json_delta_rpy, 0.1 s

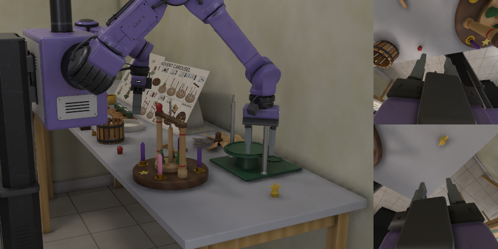R 499 -360 172, 0 0 -100, 79 -62 0, 52. L 329 168 189, -9 3 -100, -37 -93 1, 48. Base. Camera -245 -1464 591, 41 87 -26, 90 -43 0

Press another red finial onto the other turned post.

{"left": {"position": {"x": -5.0, "y": 16.0, "z": -15.8}, "rotation": {"roll": 0.2, "pitch": 0.6, "yaw": 2.3}}}
